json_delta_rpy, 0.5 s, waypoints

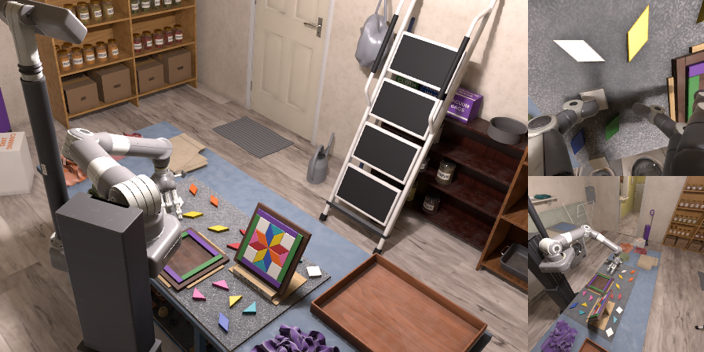R 587 224 74, -5 -5 -100, -71 -70 7, 52, tips 0 -39 161, 30 124 157, 0 36 163, -30 124 157. Base. Camera -902 -674 1435, 79 25 -57, 34 -94 6

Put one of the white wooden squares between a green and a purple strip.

{"arm": {"position": {"x": 18.1, "y": 40.2, "z": -24.8}, "rotation": {"roll": 0.4, "pitch": -0.2, "yaw": 12.4}, "thumb": {"thumb_x": 0.0, "thumb_y": -0.1, "thumb_z": -0.1}, "index": {"index_x": 0.0, "index_y": -0.8, "index_z": 0.4}, "middle": {"middle_x": 0.0, "middle_y": 0.3, "middle_z": 0.1}, "ring": {"ring_x": 0.0, "ring_y": -0.1, "ring_z": 0.1}}, "base": {"forward": 0.2, "left": 0.0, "turn_left": 0.0}}
